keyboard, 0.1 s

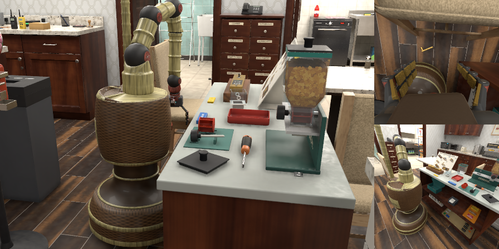R -65 774 2243, 4 100 7, 100 -3 -9, 115. Base. Camera 1241, 0 33 94, 100 0 0

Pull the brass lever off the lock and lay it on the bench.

> d1 f26 i1 q2 l1 z17
